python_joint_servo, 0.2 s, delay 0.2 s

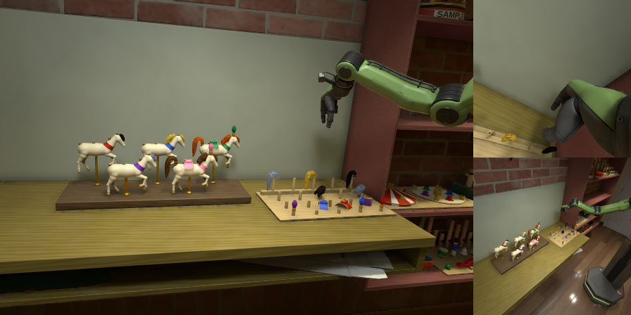R joints 33 44 76 -92 55, 529 -592 269, -1 -11 -99, 25 -96 10, 25, tips 15 19 124, 15 75 125, 6 44 74, -10 40 66. Torso joints 811. Base. Camera 604 588 412, 18 -95 -25, -98 -20 7
arm.servo_j([0.576, 0.768, 1.323, -1.603, 0.966])
arm.gripper.move(0.025)
arm.move_thumb(0.015, 0.019, 0.124)
arm.move_index(0.015, 0.075, 0.125)
arm.move_middle(0.006, 0.044, 0.074)
arm.move_ring(-0.010, 0.040, 0.066)
torso.move(0.811)
base.move(0.000, 0.000, 0.000)

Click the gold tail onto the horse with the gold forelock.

arm.servo_j([0.560, 0.746, 1.266, -1.533, 0.956])
arm.gripper.move(0.026)
arm.move_index(0.015, 0.074, 0.125)
